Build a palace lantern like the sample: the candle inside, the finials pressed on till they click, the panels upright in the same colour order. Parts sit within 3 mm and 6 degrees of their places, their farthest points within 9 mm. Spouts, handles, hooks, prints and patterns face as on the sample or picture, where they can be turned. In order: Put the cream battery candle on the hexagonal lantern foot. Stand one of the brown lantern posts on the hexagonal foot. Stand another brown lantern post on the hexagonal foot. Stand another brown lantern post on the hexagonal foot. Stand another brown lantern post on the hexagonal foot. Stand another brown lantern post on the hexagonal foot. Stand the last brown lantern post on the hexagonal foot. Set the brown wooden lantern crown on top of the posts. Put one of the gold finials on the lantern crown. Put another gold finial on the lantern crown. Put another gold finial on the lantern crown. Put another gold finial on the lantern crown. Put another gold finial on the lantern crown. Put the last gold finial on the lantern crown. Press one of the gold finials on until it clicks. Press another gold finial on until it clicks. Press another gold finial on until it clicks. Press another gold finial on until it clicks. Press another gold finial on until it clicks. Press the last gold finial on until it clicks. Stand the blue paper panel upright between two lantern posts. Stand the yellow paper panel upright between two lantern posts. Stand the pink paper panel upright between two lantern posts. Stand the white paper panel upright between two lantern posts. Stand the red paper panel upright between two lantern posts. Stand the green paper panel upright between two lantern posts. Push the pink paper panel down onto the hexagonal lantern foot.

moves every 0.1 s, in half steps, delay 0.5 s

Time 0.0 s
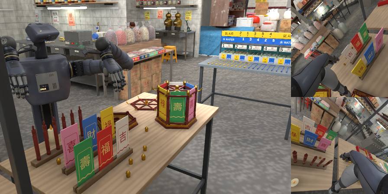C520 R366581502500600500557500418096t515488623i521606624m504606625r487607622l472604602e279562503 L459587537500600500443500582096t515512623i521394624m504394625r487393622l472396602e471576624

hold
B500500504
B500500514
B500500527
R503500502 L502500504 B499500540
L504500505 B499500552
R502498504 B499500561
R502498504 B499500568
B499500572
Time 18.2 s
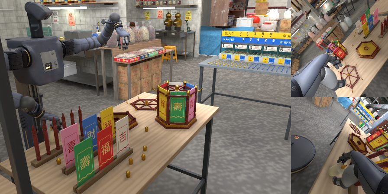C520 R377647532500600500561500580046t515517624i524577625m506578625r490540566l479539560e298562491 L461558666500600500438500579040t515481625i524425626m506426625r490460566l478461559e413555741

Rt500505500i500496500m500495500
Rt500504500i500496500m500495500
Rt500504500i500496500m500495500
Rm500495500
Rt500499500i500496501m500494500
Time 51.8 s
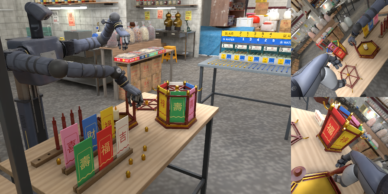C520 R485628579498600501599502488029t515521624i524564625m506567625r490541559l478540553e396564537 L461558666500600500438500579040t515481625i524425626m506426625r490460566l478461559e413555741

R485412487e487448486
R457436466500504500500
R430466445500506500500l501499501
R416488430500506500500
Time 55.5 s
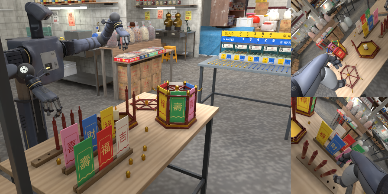C520 R394610504500600500593500463031t516523624i524570625m506570625r490540566l479539559e293559493 L461558666500600500438500579040t515481625i524425626m506426625r490460566l478461559e413555741

R499532502t500504499i500497499m500498499r500500498l500500499
R498524499t500499501i500500501m500499500r500500501l500500501
R500518500t500503500i500498500m499497500r500501499l501500499
R500512500t500497501i500501501m500501501r500500501l501500501
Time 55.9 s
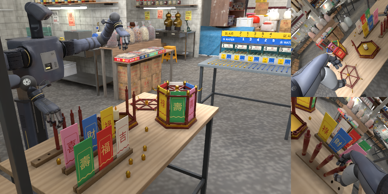C520 R394625504500600500593500463025t515528624i524568625m506568625r490540565l479539558e295560492 L461558666500600500438500579040t515481625i524425626m506426625r490460566l478461559e413555741

Ri500501500
Rl500500501
Rm500501500
hold
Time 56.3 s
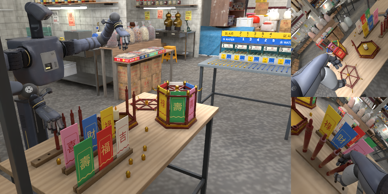C520 R394633504500600500593500463022t515529623i524566625m506566625r490540565l478539559e297561492 L461558666500600500438500579040t515481625i524425626m506426625r490460566l478461559e413555741

Rt500504500i500495500m500495500
Rt500505500
Ri500494500m500495500
Rt500504500i500494500m500494500
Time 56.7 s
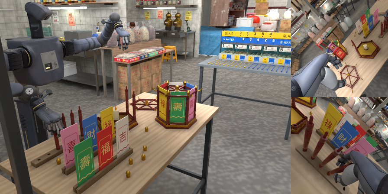C520 R394634504500600500593500463026t515527624i524567626m506567625r490540566l479539559e297561492 L461558666500600500438500579040t515481625i524425626m506426625r490460566l478461559e413555741

Rt500499500i500494500m500494500
Ri500494500m500494500
Ri500494500m500499500
Ri500494500
Rt500505499i500498499m500497499
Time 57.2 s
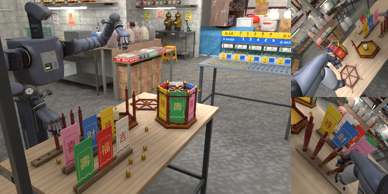C520 R394634504500600500593500463017t515530624i524562626m506562626r490540566l479539559e297561492 L461558666500600500438500579040t515481625i524425626m506426625r490460566l478461559e413555741

Rt500509498i499498498m500495498r500501498l500500498
R500498500t500507499i499500499m500496499r500500497
R500482500t500507499i499498499l500500497
R500462500m499496498r500500497
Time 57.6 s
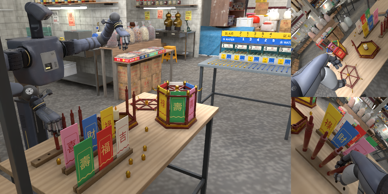C520 R394634504500600500593500463013t515528625i524555626m506558626r490540566l479539559e297561492 L461558666500600500438500579040t515481625i524425626m506426625r490460566l478461559e413555741

R502442501l501501498
R512428500r500501498l501501498
R537426500r500501498l500501498
R564432505
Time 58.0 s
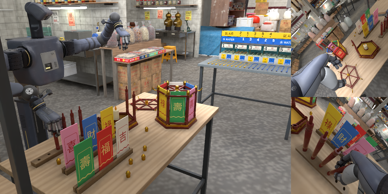C520 R394634504500600500593500463011t515530624i524554625m507557626r490540564l479539558e297561492 L461558666500600500438500579040t515481625i524425626m506426625r490460566l478461559e413555741

R587454509
R599476516
R596484537e612486491
R583484560e609484499
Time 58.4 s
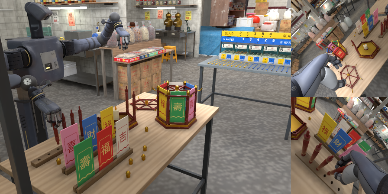C520 R396621504500600500593500462011t515530625i524554625m506557626r490541561l479540555e295560492 L461558666500600500438500579040t515481625i524425626m506426625r490460566l478461559e413555741

R566482578e596484505
R554484589e591484511
R550482594
R548480593
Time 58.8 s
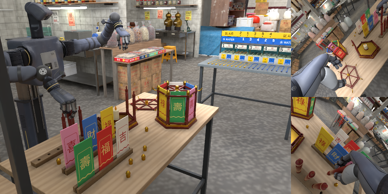C520 R415612508500600501593500463011t515530625i524554625m506557626r490541560l478540554e313558489 L461558666500600500438500579040t515481625i524425626m506426625r490460566l478461559e413555741

R547482594
R546482596
R547482594e591486543
R547482594e588482551
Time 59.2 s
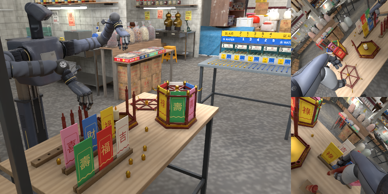C520 R429608525500600500593500463011t515530625i524554625m506557626r490541560l478540554e336555490 L461558666500600500438500579040t515481625i524425626m506426625r490460566l478461559e413556741

R547484594e586484559
R547484594e582484566
R544482595
R539480597
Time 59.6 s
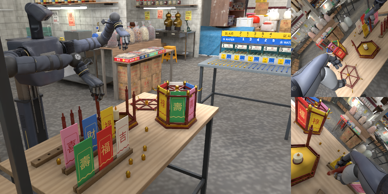C520 R440604546500600500593500463011t515530625i524554625m506557626r490541560l478540554e356552497 L461558666500600500438500579040t515481625i524425626m506426625r490460566l478461559e413556740

R523482599
R504484601
R478490598e538482562
R458500592
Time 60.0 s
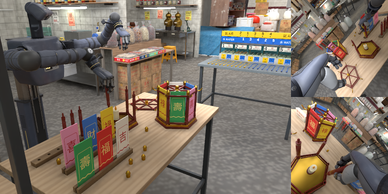C520 R449601564500600500593500462011t515530625i524554625m506557626r490541560l478540554e375548510 L461558666500600500438500579040t515481625i524425626m506426625r490460566l478461559e413555741

R454534575t499508498
R462566557t499507498
R476584533
R489586515
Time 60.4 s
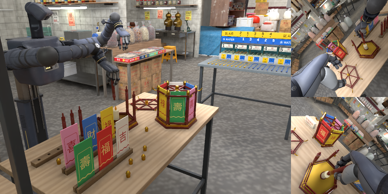C520 R453597589500600500593500463011t515530625i524554625m506557626r490541560l478540554e389547526 L461558666500600500438500579040t515481625i524425626m506426625r490460566l478461559e413555741

R495570504e505532507
R497548501 Le499502502
R500526500t500507498
R500514500
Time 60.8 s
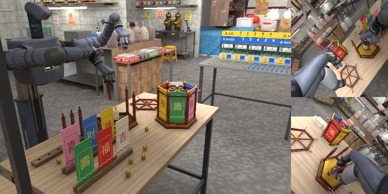C520 R445606604500600500593500463011t515530625i524554625m506557626r490541560l478540554e395549536 L461558666500600500438500579040t515481625i524425626m506426625r490460566l478461559e413555741

hold
hold
hold
hold
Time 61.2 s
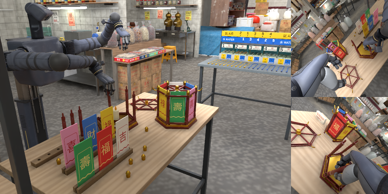C520 R444620605500600500593500462011t515530624i524554625m506557626r490541560l478540554e397556539 L461558666500600500438500579040t515481625i524425626m506426625r490460566l478461559e413556741

R503504499501500503500
R505510499501500505500
R505514499502500504500
R503514499
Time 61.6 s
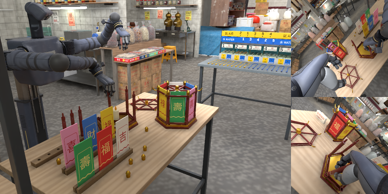C520 R444621605500600500593500463011t515530624i524554625m506557626r490541560l478540554e397557539 L461558666500600500438500579040t515481625i524425626m506426625r490460566l478461559e413555741

R501512498502500501500
R500508500
hold
hold
Rt500508498m500495498r500501499
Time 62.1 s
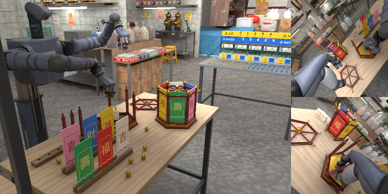C520 R445623605498600501593503463011t515530624i524554625m506557626r490541560l478540554e397558539 L461558666500600500438500579040t515481625i524425626m506426625r490460566l478461559e413555741

Rl500500499
R500504500t500509498r499501498
R500510500l500501499
R500518500
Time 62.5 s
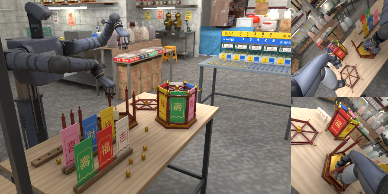C520 R445625605497600502593503463010t515530624i524554625m506557626r490541560l478540554e397559539 L461558666500600500438500579040t515481625i524425626m506426625r490460566l478461559e413555741

R500524500r500500499l501500499
R500526500
R500524500
R500520500
hold
R498514499
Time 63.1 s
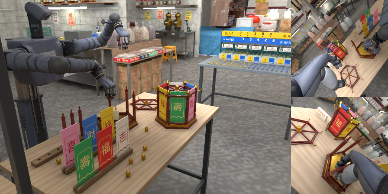C520 R445626605497600502593503463010t515530624i523554625m506557625r490542558l478541553e397560539 L461558666500600500438500579040t515481625i524425626m506426625r490460566l478461559e413555741

hold
hold
R500512500t500505499i500499500m500498499
Rt500501500i500500501m500499500
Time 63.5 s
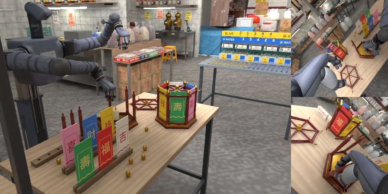C520 R445629606497600502593503463010t514530624i523554625m506556625r490542558l479541552e397562539 L461558666500600500438500579040t515481625i524425626m506426625r490460566l478461559e413555741

R498510499t500498500i500502500m500502500
Rt500497500i500503500m500503500
Rt500496500i500504500m500504500
R498506499t500493500i500512500m500510500r500500502l500500502
R498492499t501492500i500516500m500513500r500500503l500498503
R500474500t501496500r500499504l500499505
R500446500r500500504
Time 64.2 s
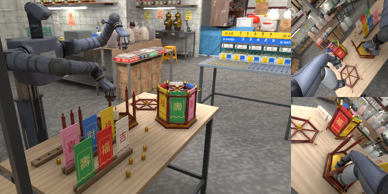C520 R445629606497600502593503463012t514528625i523554626m506557626r490542557l479541552e397562539 L461558666500600500438500579040t515481625i524425626m506426625r490460566l478461559e413555741

R498422499498500499500t500501500l501500504
R498414499r500500502l500500502e496446495
R500412500r500500502e494446494
R499410497l500500501e493452496
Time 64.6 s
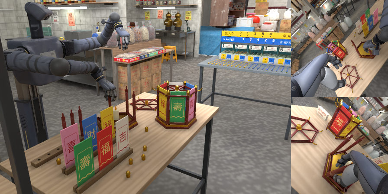C520 R445629605497600502593503463029t514522625i523565625m506567625r490542559l478540554e397562539 L461558666500600500438500579040t515481625i524425626m506426625r490460566l478461559e413555741

R494414487r500499501e488456489
R478434457r500499501e473464459
R463458428e457476431
R455482409r500499501e446492418
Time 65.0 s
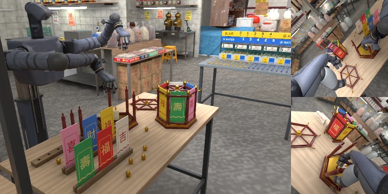C520 R445614605498600501593503462037t515521625i523572626m506572625r490542563l479539558e396554538 L461558666500600500438500579040t515481625i524425626m506426625r490460566l478461559e413555741

R452496403500500500500e436500412
R451502405
R453502406
R453502406
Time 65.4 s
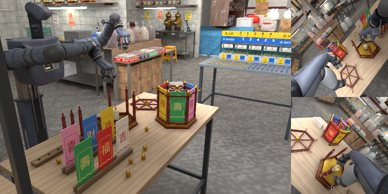C520 R443596601498600501593503463036t515521625i523572626m506572625r490541565l478539559e393544533 L461558666499600500438500579040t515481625i524425626m506426625r490460566l478461559e413555741

R451502405498500499500e403508428
R451500405
R451500405
R451500405
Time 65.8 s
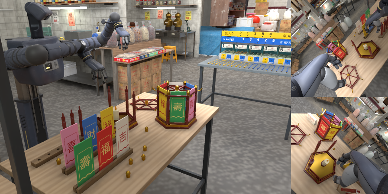C520 R433594581498600501593502463036t515521625i523572626m506572625r490540566l478539559e379544514 L461558666500600500438500579040t515481625i524425626m506426625r490460566l478461559e413555741

R452502407500500500500
R452502407
R451500405e378518483
R451500405498500499500e381516493
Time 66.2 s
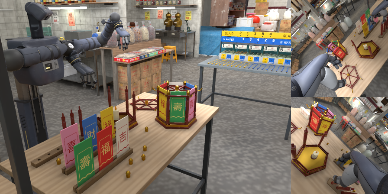C520 R423594560499600501593501463036t515521625i523572626m506572625r490540566l478539559e358546498 L461558666499600500438500579040t515481625i524425626m506426625r490460566l478461559e413555741

R454506408e388518502
R461528424
R472548444
R488552470
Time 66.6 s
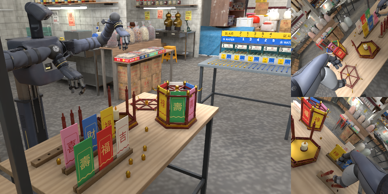C520 R412594539499600501593501463036t515521625i523572626m506572625r490540566l478539559e333551489 L461558666500600500438500579040t515481625i524425626m506426625r490460566l478461559e413555741

R496542491
R500528500
R502516501
R500506500
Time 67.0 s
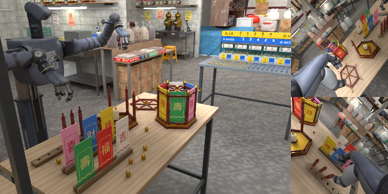C520 R402597519500600500593500463036t515521625i523572626m506572625r490540566l478539559e309556489 L461558666500600500438500579040t515481625i524425626m506426625r490460566l478461559e413555741

hold
hold
hold
R502514501t500503500i500499500m500499500
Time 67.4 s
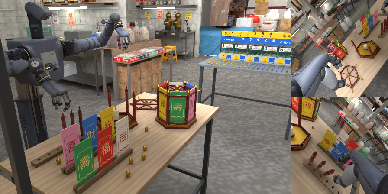C520 R401606515499600500593501463036t515521625i523572626m506572625r490540566l478539559e304558490 L461558666500600500438500579040t515481625i524425626m506426625r490460566l478461559e413555741

R504532500t500507498i500497499m500497499r500500499l501500499
R503550499t500504500i500496500m500497500r500500501l501500500
R500564500t500503500i500499500m500499500r500501500
R500570500t500505500i500498500m500498500r500501498l500500498
R500570500t500501500i500499500m500499500r500500499l500500501
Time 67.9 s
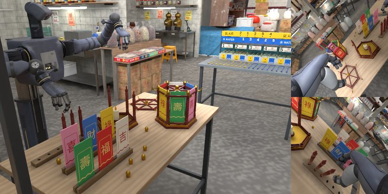C520 R401607515500600500593500463036t515521625i523572626m506572625r490540566l478539559e304558490 L461558666500600500438500579040t515481625i524425626m506426625r490460566l478461559e413555741

R500558500t500504499i500497499m500497499r500500499l500500499
R500544500t500498500i500499500m500498500r500500502l500500501
R500532500r500500501
R497526501
